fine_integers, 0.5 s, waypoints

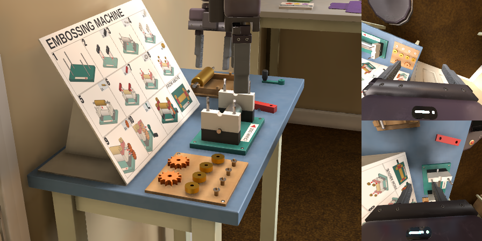R 476 21 134, 7 22 -97, -96 29 0, 52. L 433 421 242, 0 0 -100, 0 100 0, 110. Base. Camera 470 1179 484, 6 -92 -39, -100 -6 -2
47554,2105,13432,-17566,23694,2062,5248,43301,42070,24242,-12,-31399,39,11000,0,0,0

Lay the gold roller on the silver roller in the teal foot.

49896,-16394,10543,-18486,25060,392,5248,43298,42056,24243,-10,-31410,17,11000,-3,2,0
